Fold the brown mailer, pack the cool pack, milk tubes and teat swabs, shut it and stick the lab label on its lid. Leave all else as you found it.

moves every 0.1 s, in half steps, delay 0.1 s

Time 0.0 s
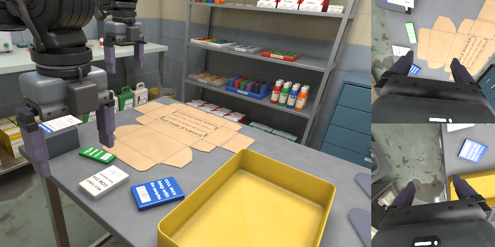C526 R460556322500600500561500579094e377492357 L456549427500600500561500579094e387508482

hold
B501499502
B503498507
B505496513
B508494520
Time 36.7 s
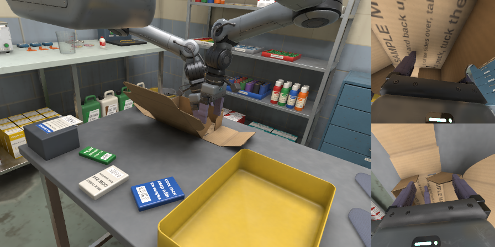C526 R528593448499600499440498420092e570494396 L528610471531594483559495580082e437520492

R522524528
R517524519
R509520513
R502520506504500496500
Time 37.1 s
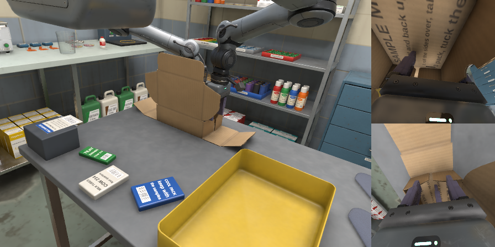C526 R533595454499600500440499420063e568495398 L528610471531594483559495580083e437520492

hold
hold
hold
L492488499502500500500
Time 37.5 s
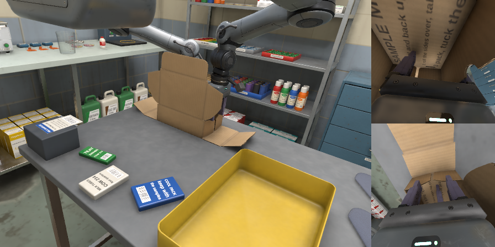C526 R533595455500600501440501420062e568495398 L528610471531594483559495580083e437520492

L489456507500500502500
L485416517498502502500
L476398526496504502500e475448542
L460418533498502504500
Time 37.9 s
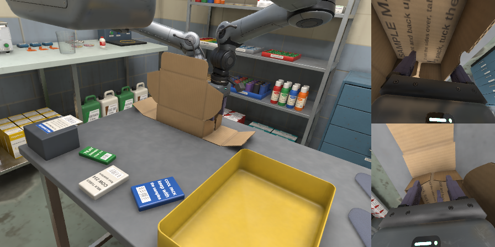C526 R533595455500600502440502420063e568495398 L526601472529594481560498580082e435516496

L445444538500500506460
L425470543503500508460
L410486550507502513460
L396496553509502515500
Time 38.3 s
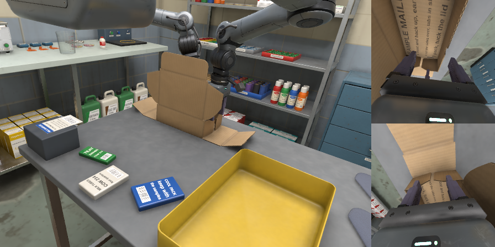C526 R533595455501600502440502420063e568495398 L512587482524595482561500580082e422507505

L390498555511500517500e438466526
L388498555513500517460e442454526
L394500553511500517460e444452522
L390508551509500515460e441460516
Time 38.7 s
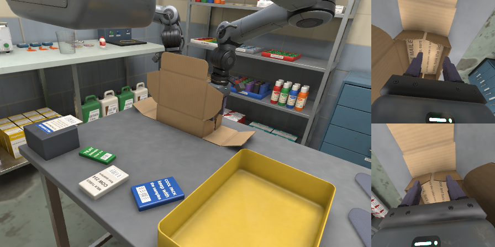C526 R533595455501600502440502420063e568495398 L489587495513599491561500579042e409498511

Re496502504 L390512551509500515460e435472510
L391520549509500513460
L399528545509500511500
L411538540
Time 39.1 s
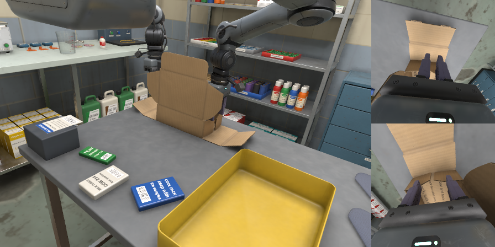C526 R533595455501600502440502420063e568494399 L469589504504600497561500579011e397495512

L429546535498500500500
L446560528491500489500
L460566521487500481500
L475544512491500485500
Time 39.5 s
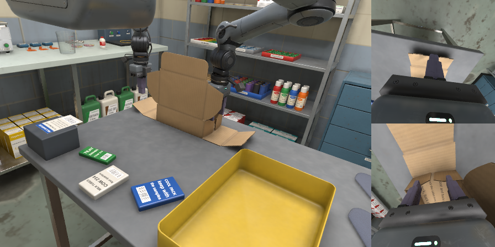C526 R533595455501600502440502420063e568494399 L452602513507600494561501579000e381498508

L492514505
hold
hold
L491500489500494500500
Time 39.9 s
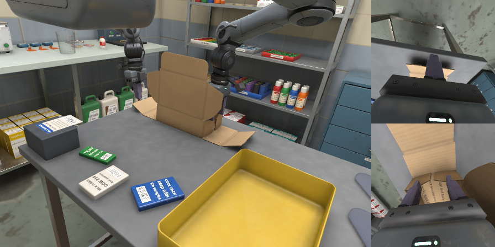C526 R533595455501600502440502420063e568494399 L450605514511599491561500579000e380499508

L481504479500490500500
L487524479498494498500
L503540486496498494500
L515528483496500494500
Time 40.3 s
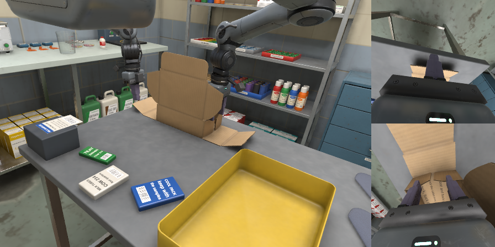C526 R533595455501600502440502420063e568494399 L448607511513599491557500582000e377500507

L519502479496500496500
L521478481494500494500
L521462483493500487500
L527450480489500483500
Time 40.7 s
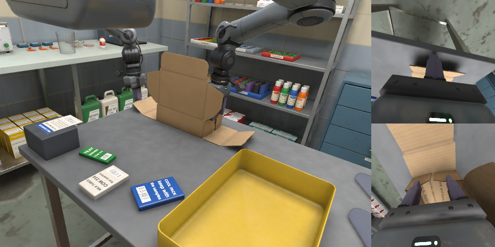C526 R533595455501600502440502420063e568494399 L453608507518598487557500582000e376501506

L534444476487500483500
L542442473491500487500
L546442469498502496500
L548448467508514503500
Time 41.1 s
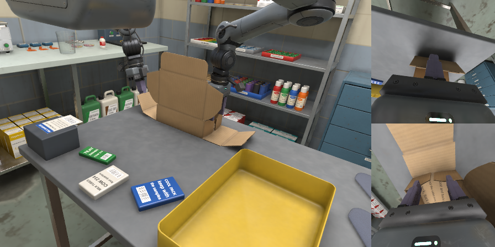C526 R533595455500600501440501420064e568494399 L459597502528594481557500582000e374498506

L548454465516532507516
L545464461524560508500e581486523
L539472460530584508536e589482522
L532482464530594508500e595482516
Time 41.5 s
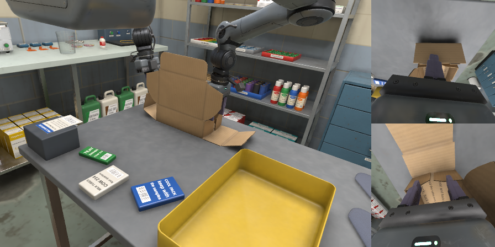C526 R533595455500600501440501420063e568494399 L471586493519597487581493558004e391495511

L532490470525598510540
L534498476521600511530e602482505
L537506482517596511500e604466501
L539516491511582511500e595472494
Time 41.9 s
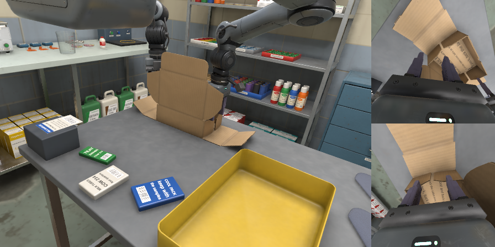C526 R533595455501600502440502420063e568494399 L477584487507600495600493496055e407492512

L541532493507564509500
L530540494504544504500
L516544495500526502500
L501542492483512511500
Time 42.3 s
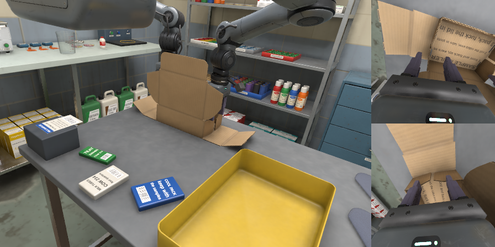C526 R533595455500600502440502420063e568494399 L486591485499600499584500446056e426492509

L489540487468504522493
L483534485462500526500e539520481
L479528483460498525491e549510479
L477526486464498526500e560510474
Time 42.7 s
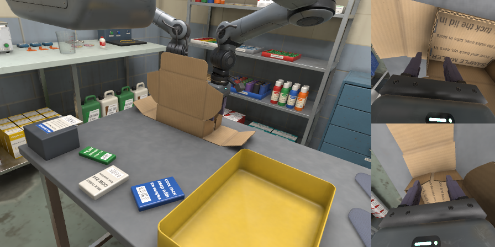C526 R533595455500600502440502420063e568494399 L484600482483596477582500443056e434496505

R500516498 L477526488470498530500e575514459
R500508498 L479526491482498537500e596520436
R500500498498502502500 L486520495495498540462e606522417
R498500498 L496508498502498524500e570514443
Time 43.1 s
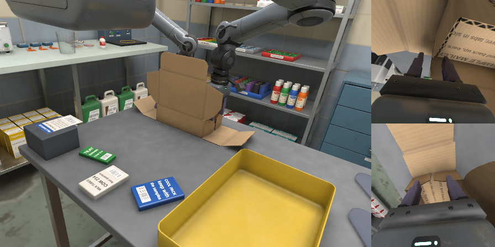C526 R533595455500600501440501420065e568494399 L479605480462583460582510443041e454500492

L500502500503500508500e524504478
hold
hold
L496502500
